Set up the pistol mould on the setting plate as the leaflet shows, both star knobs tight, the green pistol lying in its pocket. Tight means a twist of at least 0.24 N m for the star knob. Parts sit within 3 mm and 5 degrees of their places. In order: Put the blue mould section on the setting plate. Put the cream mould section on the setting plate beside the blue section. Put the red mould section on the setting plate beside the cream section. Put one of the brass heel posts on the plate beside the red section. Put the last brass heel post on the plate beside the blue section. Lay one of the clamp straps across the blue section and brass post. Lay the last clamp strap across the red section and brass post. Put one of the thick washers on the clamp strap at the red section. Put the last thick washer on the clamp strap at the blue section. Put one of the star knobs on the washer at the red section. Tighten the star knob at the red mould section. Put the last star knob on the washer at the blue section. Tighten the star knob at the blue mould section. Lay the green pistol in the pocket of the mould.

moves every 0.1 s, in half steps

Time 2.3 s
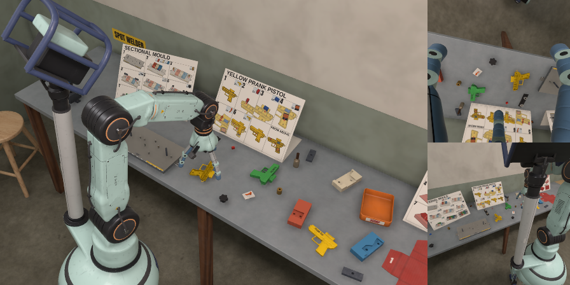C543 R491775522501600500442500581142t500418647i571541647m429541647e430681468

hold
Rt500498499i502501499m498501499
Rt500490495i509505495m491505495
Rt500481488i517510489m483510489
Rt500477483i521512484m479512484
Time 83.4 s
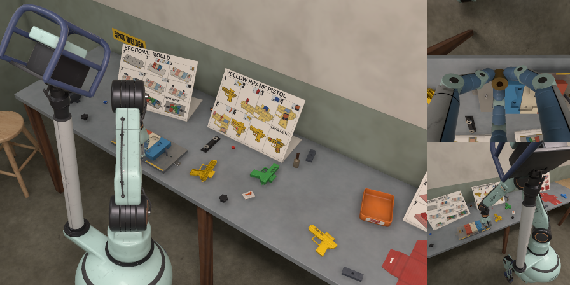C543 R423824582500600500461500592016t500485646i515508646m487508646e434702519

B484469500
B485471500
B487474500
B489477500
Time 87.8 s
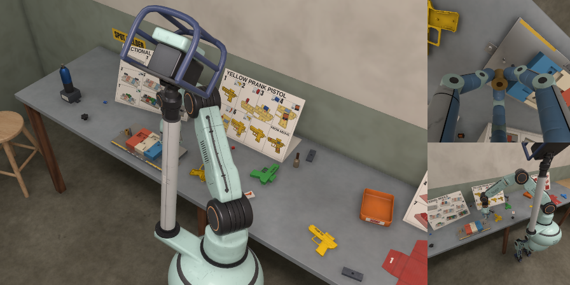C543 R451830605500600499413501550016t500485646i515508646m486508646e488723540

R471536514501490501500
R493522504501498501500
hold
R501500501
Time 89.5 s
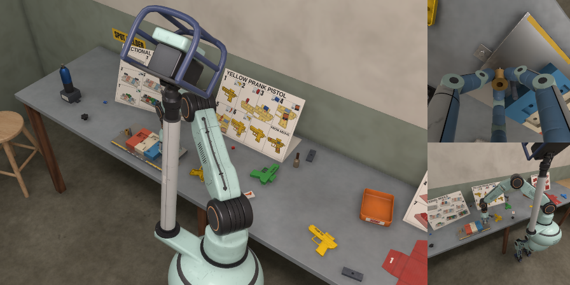C543 R451844606501600500411501546016t500485646i514508646m486508646e485731546

R499502499
R499506499501500501500
R500508500
R500510500
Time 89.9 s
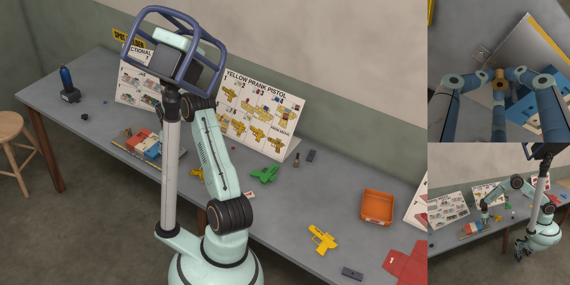C543 R451846606500600500411500546016t500485646i514508646m486508646e485731546

R500510500
R500510500
R500512500
R499510501
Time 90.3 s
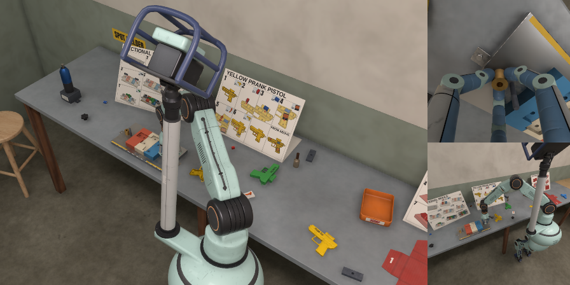C543 R451848606500600500411500546015t500485646i514508646m486508646e485732547

R499506501
R500504500
hold
R500500500
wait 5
Rt501505498i492495496m506497497
Rt500501500i499499500m501500500
Rt500498500i502501500m498501500
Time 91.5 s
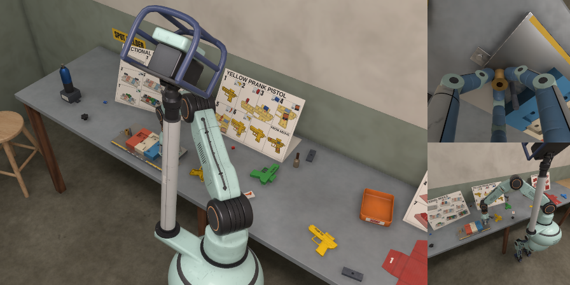C543 R451848606500600500411500546018t500485646i515509647m485509647e485732547

Rt500496500i503502500m497502500
Rt500490500i508505500m492504500
Rt500490500i508505500m492504500
Ri505503500m494503500
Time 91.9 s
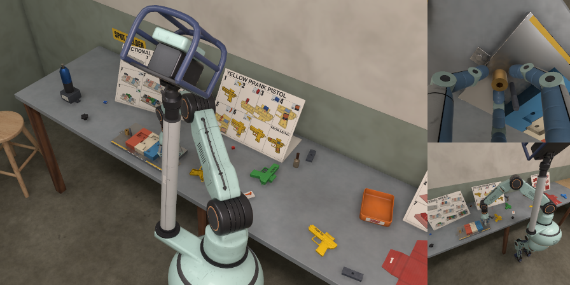C543 R451849606500600500411500546035t500475646i523513646m478513646e485732547

Rm498501500
hold
hold
R499472501
R501438501
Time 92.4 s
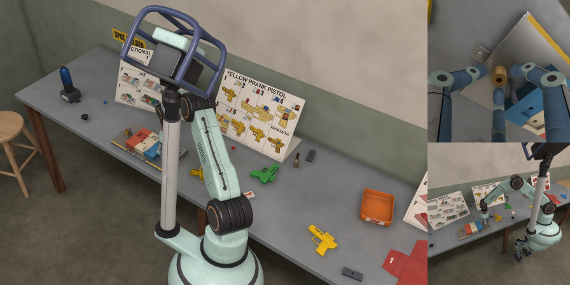C543 R451844606500600501411500546038t500473646i523513646m477513646e485731546

R514410497
R532400492t500493500i506503500m494504500
R567420487t500487500i511507500m488507500
R601448480
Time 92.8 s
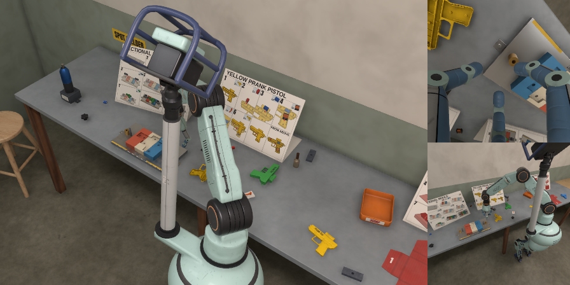C543 R462826604500600501411500546055t500464646i530518647m470518647e493719538

R618468476
R622480475
R621486474
R621488474i501500500
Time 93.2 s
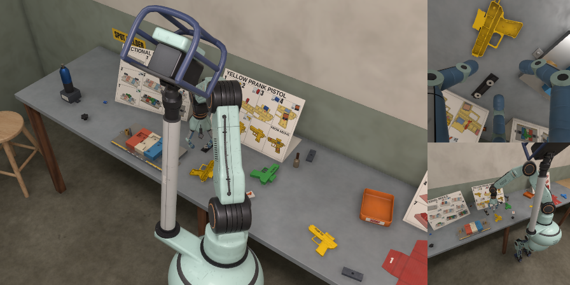C543 R488821598500600501411499546064t500460646i534520646m465520646e506709530

R624488473
R625488475
R625486475
R624486473
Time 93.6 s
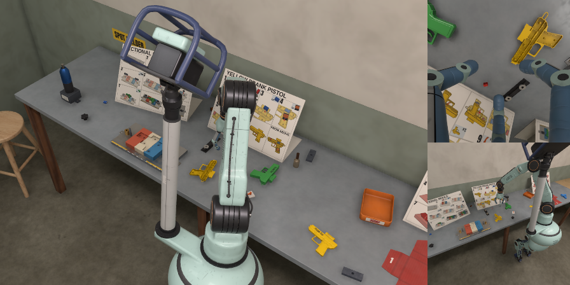C543 R516818592500600501411499546064t500460646i535520646m465520646e518704523

R624488473
R622488475
R624486476
R622488475
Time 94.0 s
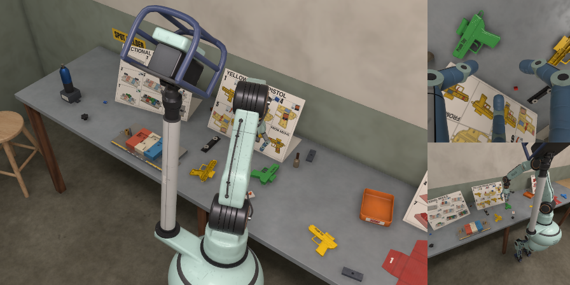C543 R543815586500600500411500546064t500460646i535520646m465520646e527702518

R624488476
R624486476
R624488476
R622492481499504499500
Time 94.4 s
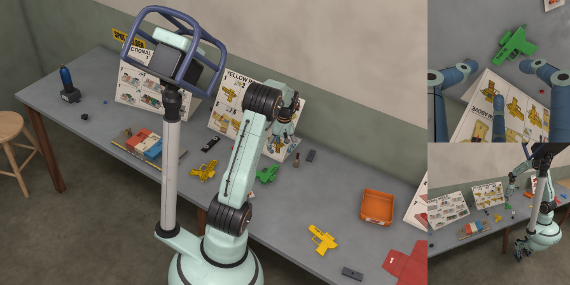C543 R570812581500600500411500546064t500460646i535520646m465520646e535703516

R622504502499520499500
R620516525499536499500
R605532552500554497500
R589546575500568497500
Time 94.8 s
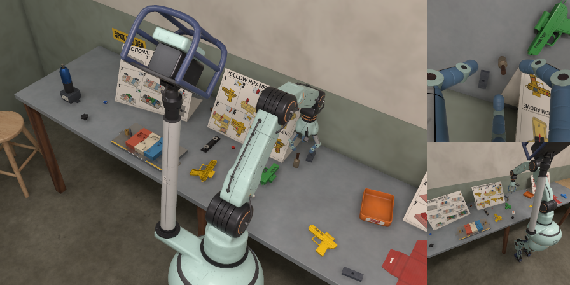C543 R595816588500600499430500572064t500460646i535520646m465520646e548713523

R576556588500576497500
R569560593501578499500
R561566587501574499500
R552572576501566499500
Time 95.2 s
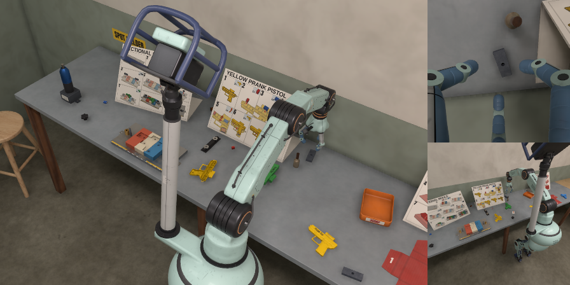C543 R610830606499600499479501598064t500460646i535520646m465520646e560738539

R531568549501540499500
R509558520501516499500
R499534507
hold
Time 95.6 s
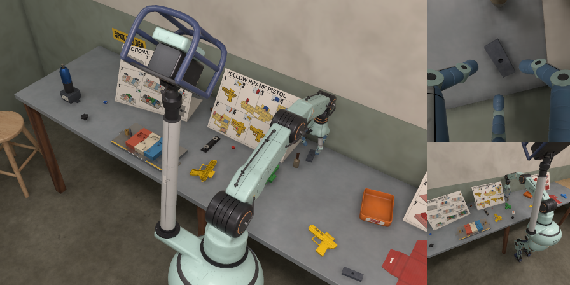C543 R612839611500600499492501600064t500460646i535520646m465520646e563753544

R499502501
hold
R500504500
R500520497
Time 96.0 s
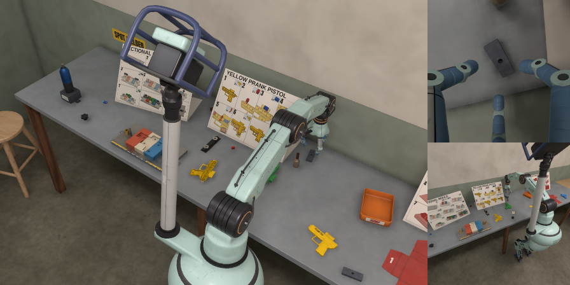C543 R612840611500600499492501600064t500460646i535520646m465520646e563753544

R500536494501502499500
R500544494
R501546496
R501540499
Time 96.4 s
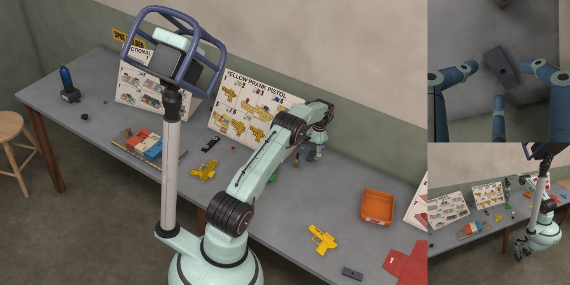C543 R612850610500600500492500600064t500460646i535520646m465520646e564755544

R500532500
R500518500
R500506500
hold
Rm500500501
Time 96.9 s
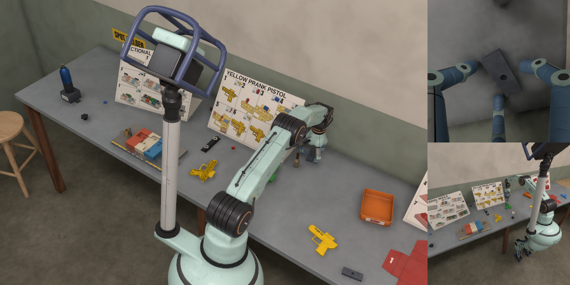C543 R612853610501600500492500600064t500460646i535520646m465520646e564757545

Rt500505501i495498501m505498501
Rt500511500i490495500m510495500
Rt500511500i489495500m511494500
Rt500512500i489494500m511494500
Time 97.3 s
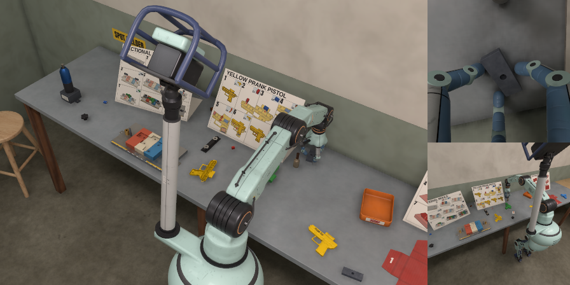C543 R612853610501600501492499600045t500471646i528516647m473516647e564757545

Rt500511500i489494500m511494500
Rt500511500i490494500m511494500
Rt500501499i496497498m502499499
Rt500503497i492494496m505498496
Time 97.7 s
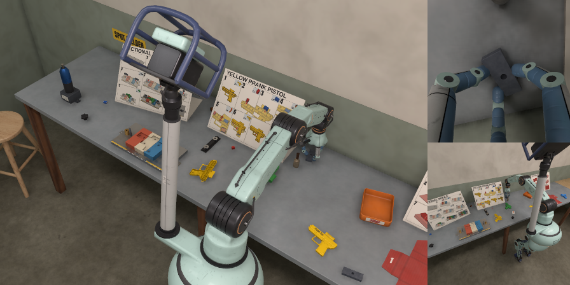C543 R612852610500600501492499600034t500477647i524515647m479511647e564757545

Rt500507495i487491493m510496494
Rt500508496i486490494
Rt500509497i485490494m510498497
Rm509500497
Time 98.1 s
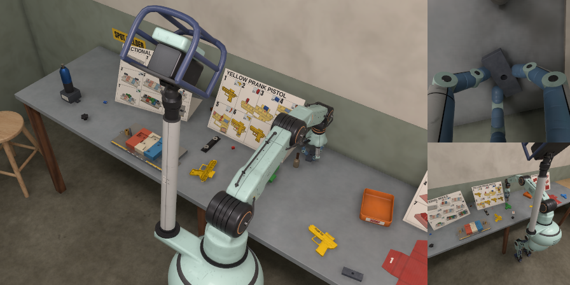C543 R612853610500600501492499600030t500479645i524515646m482508645e564758545

Ri486489494
Rm509501497
Ri486488494
hold
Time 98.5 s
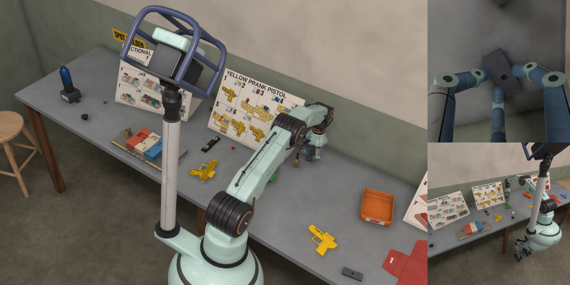C543 R612853610500600501493499600030t500480645i524515646m482509645e564758545

Rm509502498
R501506499
hold
hold
R500502497
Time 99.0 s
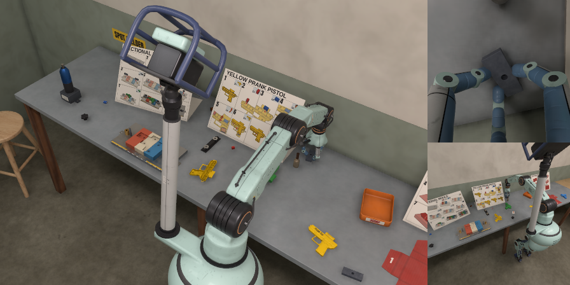C543 R612853610500600501493499600030t500480645i525514646m482510645e565758545

R500492497t501506497i485487493m508503497
R500468500
R500436500t500507497i483491494m508495496
R494406497500496500500
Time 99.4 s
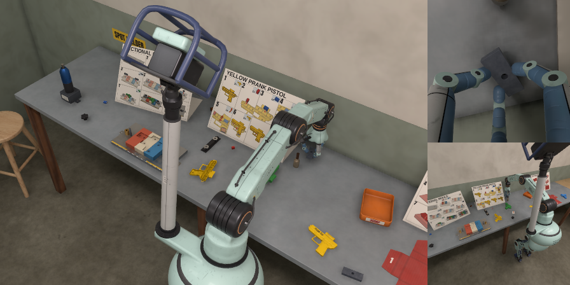C543 R612846610501600500492500600030t500480645i526514647m483510644e564753544

R483392489500488500500
R454404470500468500500
R422436449499448501500i485489493m508500497
R403464437499434501500
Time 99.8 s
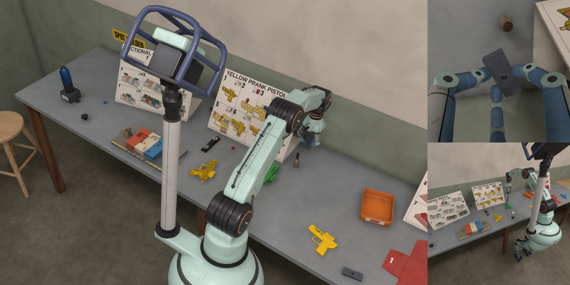C543 R602827603501600501469500595028t500480645i524515647m483506644e556732537

R397488431499428501500
R396498430497426500500i486488493m509501497
R394500428497426500500
R393500430499426501500
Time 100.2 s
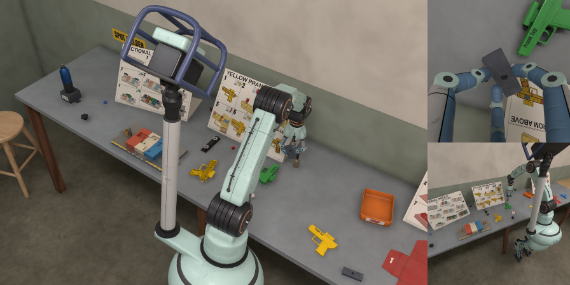C543 R580825588501600500424501565028t500480645i524514647m484506644e544713526

R390500433499428501500
R389500448499438501500m508502497
R383500464499446501500
R381502490497464503500
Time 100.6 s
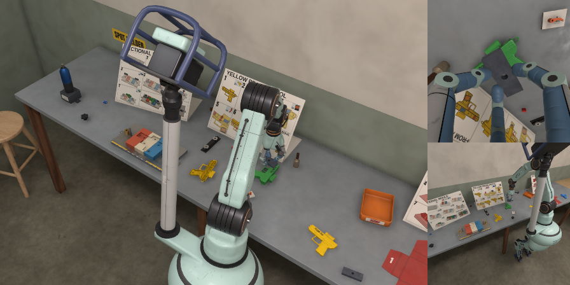C543 R555826577501600501402501521028t500480645i525514647m484507644e532703517

R379502512497478503500
R381502531
R380502541
R380504543
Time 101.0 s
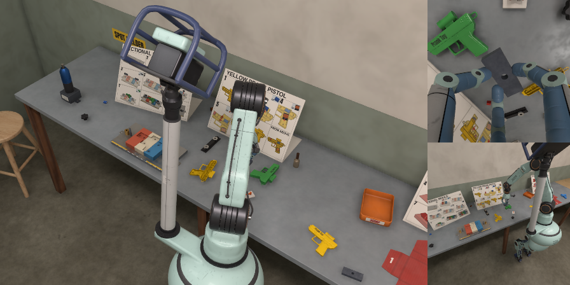C543 R528826582501600500401501511028t500480645i525514647m484507644e524703520

R381504545
R380504546
R380502546
R381502545
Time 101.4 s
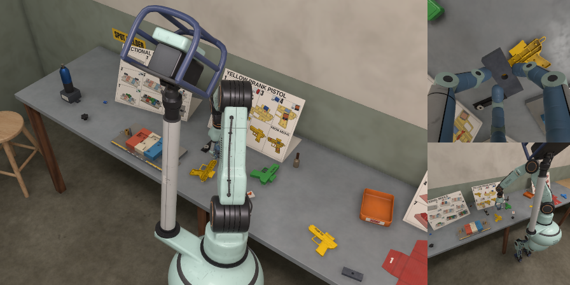C543 R502827591501600499401501511028t500480645i525514647m484507644e513707527

R381504545i485488493m507503498
R381504545501500501500
R381504545i483491493m507498497
R381504545
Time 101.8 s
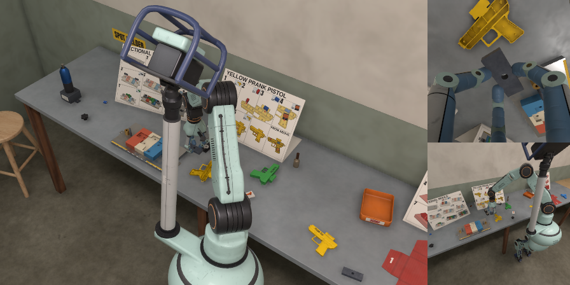C543 R476828601501600500401501511028t500481645i525514647m484507644e501714535

R381504545
R388508543
R394514540
R429528526i485489493m508500497
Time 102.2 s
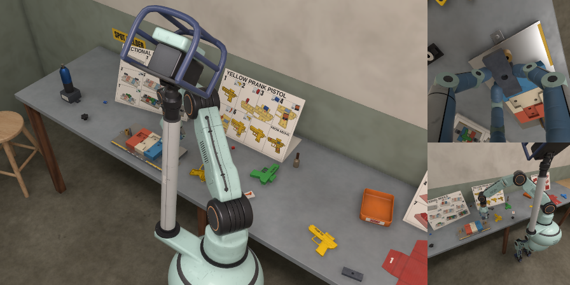C543 R451830610501600500401501511027t500481645i524515647m484506643e487726543

R469536512
R493524504
hold
R500500500500500500500
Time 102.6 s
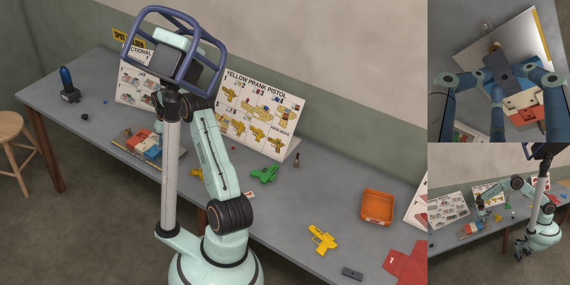C543 R447835612500600500401500511027t500481645i524515647m484506643e484731545

hold
Ri486488493m508501497
R500500500499500501500
R501504501493496507500
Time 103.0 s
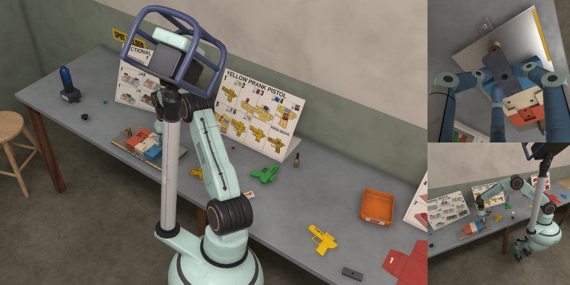C543 R446835612500600499401500511027t500481645i525514647m484506643e484731545

R502508504489492512500
R502506504492492509500
hold
hold
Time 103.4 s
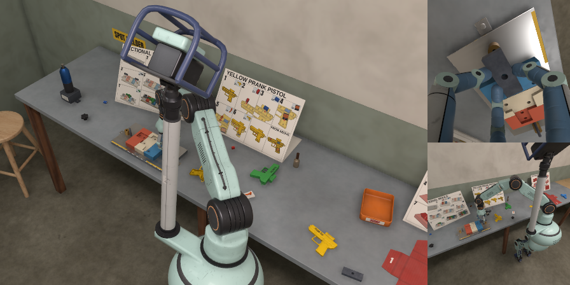C543 R447837612495600494400495507027t500481645i525514647m484506643e485734548

hold
hold
R500500500496504499500m508502498
R500504500493506499500
